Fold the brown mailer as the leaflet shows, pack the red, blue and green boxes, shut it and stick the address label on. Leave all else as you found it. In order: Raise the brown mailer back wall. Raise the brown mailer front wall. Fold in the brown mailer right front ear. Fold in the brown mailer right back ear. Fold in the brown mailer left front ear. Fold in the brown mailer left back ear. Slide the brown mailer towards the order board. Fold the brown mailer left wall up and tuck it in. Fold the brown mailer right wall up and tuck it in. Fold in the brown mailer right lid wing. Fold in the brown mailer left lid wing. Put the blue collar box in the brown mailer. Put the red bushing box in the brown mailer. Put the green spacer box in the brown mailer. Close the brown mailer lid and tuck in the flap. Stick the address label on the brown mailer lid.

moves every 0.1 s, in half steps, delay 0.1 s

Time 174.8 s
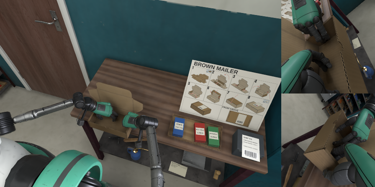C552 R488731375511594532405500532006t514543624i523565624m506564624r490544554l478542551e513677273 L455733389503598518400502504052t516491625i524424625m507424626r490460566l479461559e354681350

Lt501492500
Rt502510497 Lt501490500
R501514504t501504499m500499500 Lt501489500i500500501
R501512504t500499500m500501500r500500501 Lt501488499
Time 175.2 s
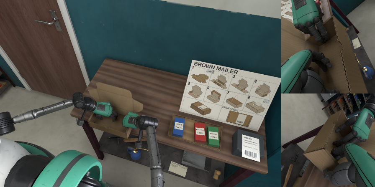C552 R488731375511594532405500532007t514543624i523565624m506564624r490544554l478542551e513677273 L455733389503598518400503504051t516490625i524423626m507424626r490460566l479461559e353681350

R500510506i500501500r500500501 Lt501487499
R500508506t500499500i500503500m500502500r499500500 Lt501485499i500501500
R501496504493500502500t500499499i500503500m500503500r499500500 Lt501486499i500502500
R501484504490500503500t500496499i500505500m500505500r500500501
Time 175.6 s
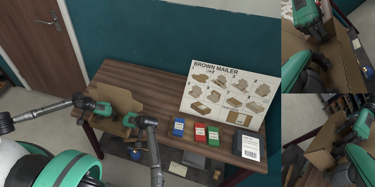C552 R488732375510595531405500532011t514540624i523567624m506566624r490544555l478542551e513677274 L455733389504598518400503504045t515484625i524423626m507424626r490460566l479461559e353681350

R501466504487502506500t501482500i500511501m500511501r500498504l500500503 Lt502489499i500502500
R499454502486500510500t501477500i501513501m500513501r500498507l501498505 Li500502500
R500446500487500512500t501483501i501509501m500508501r500499504l500499503 Lt502493499
R503446497486500514500t500493500i501502500m500502500r500497504l501498504 Lt502496499
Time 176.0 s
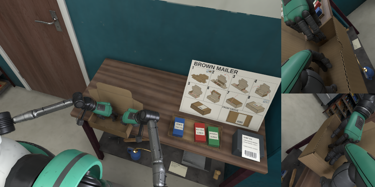C552 R487724374506597523405498532042t515521624i523580625m506578625r490542560l478540555e515676276 L455733389504598518400504505038t515477624i524424626m507424626r490460566l479461559e353681350

R532452493486500521500i500498500m500498501r500498504 Lt501498500
R567462490485500529500i500497500m500497500l501499503 Lt501500500i500502500
R591468490485502535500i500496500r500500502 Lt501502500
R595472496488502538500r500500502l500500501 Lt501503501
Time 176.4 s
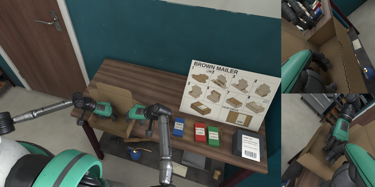C552 R495714372490598514407486533044t515518624i524578625m506577625r490539564l479539558e518672278 L455733389505598517400504505036t515476623i524424625m507424626r490460566l479461559e353681349

R593478514495504537500r500501501l500500501 Lt501504501
R589488536504506536500r500501501 Lt501505501
R569494563511510534500 Lt501506502
R544500579514514533500 Lt501507502i500500501
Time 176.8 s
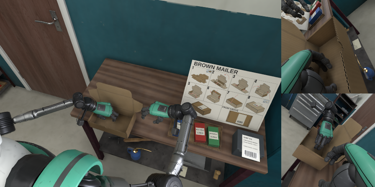C552 R512710375465592515415462536043t515518624i524576625m506576625r490540566l478539560e519670286 L456733389505598518400504505037t515477623i524425625m507424626r490460566l479461559e353681349

R502504573512518526500 Lt501508502
R464506553510522519500 Lt501509501
R447510513509526510500 Lt501509501
R447508475510530501500 Lt501510501i499498500
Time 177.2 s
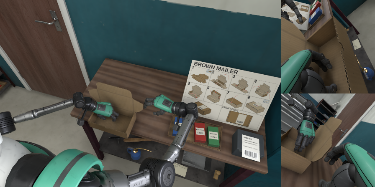C552 R511709388452583528428444542043t515518624i524576625m506576625r490540566l478539560e514670298 L456733389504598517400504505037t515477624i524426625m507424626r490460566l479461559e353681349

R454506452510534495500 Lt501511501
R455502448512536491500 Lt501512501
R452502462512536491500e476524377 Li500497501
R447500477512536491500 Lt502513501
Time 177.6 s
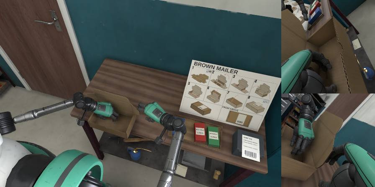C552 R502710379464582544438443554042t515518624i523574625m506576625r490540566l478539560e510680273 L456733388504598518400503505038t514478624i523427625m507424626r490460566l479461559e354681350

R448498496512536490500 Li501496501
R452496510510534489500i502503500 Lt502513501i501495501
R457494521511534487500 Lt502513501i501494501
R458496528511534487500i502504501
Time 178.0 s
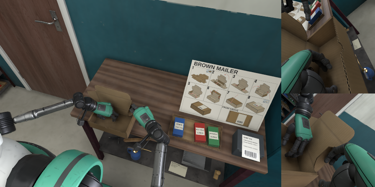C552 R494709379482580557449443564041t515518624i523573625m506576625r490540566l478539560e504682257 L456733389504598518400504505041t515481624i523426625m507424626r490460566l479461559e354681350

R457500531508532488500i501504501m500501501 Lt502511501
R458506534506528489500i501504500 Lt503507501i501494501
R459512536505524491500i500503500 Lt503504501
R463514538505522493500m501503501 Lt503502501
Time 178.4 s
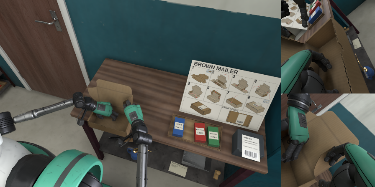C552 R487709384502577563459443571042t515518624i525577625m506574625r490540566l478539560e496686254 L455733389504598518400503504049t514489624i523425625m507424626r490460566l479461559e353681350

R476512536502516494500i499499500 Lt504501501i501494501
R490512533i499498500 Lt504500501
R499508525499502497500 Lt504499501
Rm501504501 Lt504498501i502495501
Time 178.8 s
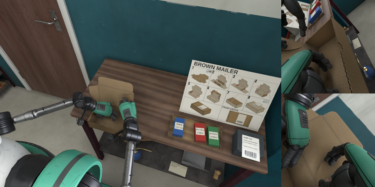C552 R483710390510576564464442573042t515518624i524577626m506574625r490540566l478539560e482692259 L455733389504598518400503504048t514487625i523424626m507424626r490460566l479461559e353681350

hold
Rm500505501 Lt504496500
R501504504
R504500478490492499500 Lt504495499
R509496446480480497500 L494532498t504494499
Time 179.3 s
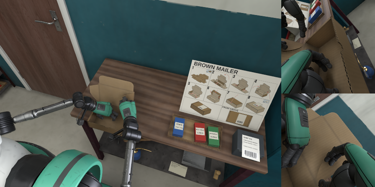C552 R483711390510576564464443574042t515518624i524576626m506575625r490540566l478539560e482692260 L455733389504598518400503504047t515487625i524424626m507424626r490460566l479461559e353681350

R508494431473472492500m500504500 Li501496500
R505496434469470491500m500502500 Lt504493500i501497500
R497498448470472489500m500501500 L495514496t504492500
R491502459468472489500m500499500e550476507 L494490498499502504500t504491500
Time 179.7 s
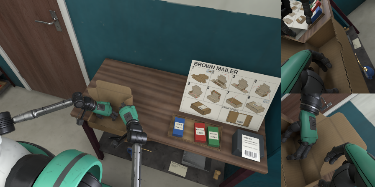C552 R483709378505585553450456575045t515518624i524576626m507579626r490540566l478539560e494687253 L455733389504598518400503504047t515486624i524423625m507424626r490460566l479461559e353681350

R486504467468472489500m500498500 L489458494496508499500
R486504469470472489500m500497500 L482426491496516494500t500499500i500501500
R481504476472472488500 L468416489493520491500t497503500i499503500
R476506489472474488500 L460424494493520491500t497504500i499504500
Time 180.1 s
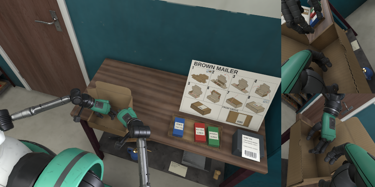C552 R481710370503594535433476570044t515518624i524576626m507577626r490540566l478539560e504682255 L453726388505599516401504510040t518478624i525420626m507424626r490460566l479461559e350679351

R476506508477478487500 L449444505491516490500
R475508523480484491500 L444468514489512490500
R459516543486488493500 L438482518488510492500
R443526558489490494500 L438486520488508492500
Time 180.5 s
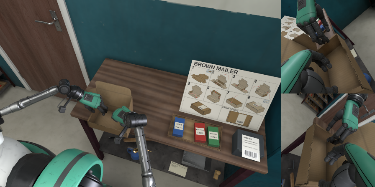C552 R476712369507598519421493561043t515518624i524576626m507576626r490540566l478539560e508681267 L444714388514599509403511520042t515482624i524424626m507424626r490460566l479461559e340675353

R446542555 L425488531486508491500
R464558540496498499500 L414492544484510490500
R485572524498498499500 L414490556485510484500
R496574516 L425490567485506478500
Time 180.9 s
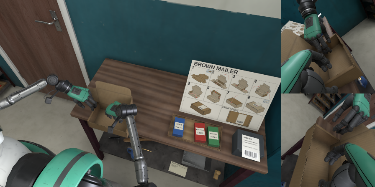C552 R467720380509599514418499558043t515518624i524576626m507576626r490540566l478539560e503684281 L429712394520598499405520525042t515482624i524424626m507424626r490460566l479461559e332672352

R501564509 L445492576487500472500
R501550504 L467492581490494469500
R502536501 L499496580492488469500
R503528499 L529500574494484470500
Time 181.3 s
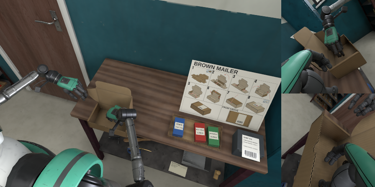C552 R466733382509599514418499557043t515518624i524576626m507576626r490540566l478539560e499686283 L418710409538592490411540523042t515482624i524424626m507424626r490460566l479461559e333671353

R503526497 L550502537496482475500
L559504496499478480500
Rt501500501 L542506460504474489500
Ri501503501 L515506441510468495500
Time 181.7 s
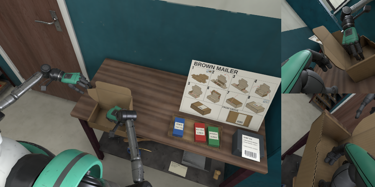C552 R466734383507599515418497557042t514518624i523574625m507576626r490540566l478539560e499686282 L426709416556583493418556511042t515482624i524424626m507424626r490460566l479461559e341675354

L500504434513466500500
Ri501504501 L506502436513466500500e430510422
L519500447513466500500
Ri501505501 L531498456513466500500i501497500
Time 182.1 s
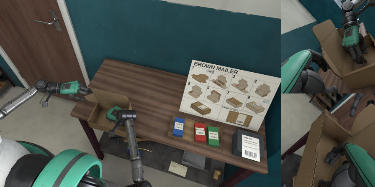C552 R466734383508599515418498557042t515517624i523573625m507576626r490540566l478539560e499686283 L428710405556582512418557496041t515482624i523427626m507424626r490460566l479461559e328680338

Ri501506501 L539496467514468503500i502495500
R506526496 L546494478514468503500i502494500
Ri501506502 L552492487516470502500i502493500
Ri502507502 L554492492516470502500
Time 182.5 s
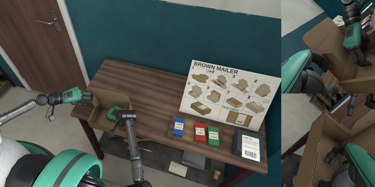C552 R466734383508599515418498557042t515518624i523574625m507576626r490540566l478539560e499686283 L433709400550580533420557482040t515482624i523427625m506427625r490460566l479461559e323681330

R506526496 L552500502513468505500i500498500m501496500
Ri502508501 L550508507511470506500i500502500m501495500
Ri502508501 L550514509508474507500
L547516511506476506500i499502500m500496501e599518448
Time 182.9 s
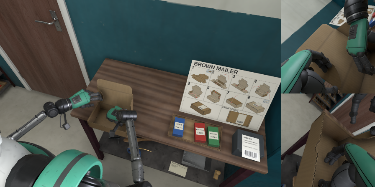C552 R466733383507599516418497557041t515519624i524574625m507576626r490540566l478539560e499686282 L442708399541576550424559471043t515482624i524422625m506426625r490460566l479461559e342693313

R503526497497500497500 L540516514503482503500m500497501e568508476
Ri501508501 L527512520e535502504
Rt501498500 L514508520m500497501e515500512
L506504513499500502500m500496501e506500508
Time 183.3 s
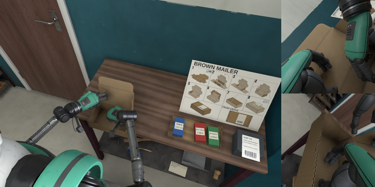C552 R466733383508598516418497557041t515519624i524575625m507576626r490540566l478539560e499686282 L449710401533575557427558464042t515482624i523424625m506425625r490460566l479461559e356695306

Ri502509501 Le501500503
Rt501498500
L501504503t500498500i500501500m500498501
Rt501497501 L487500489496508505500t500495500i500504500m500503501e460498517
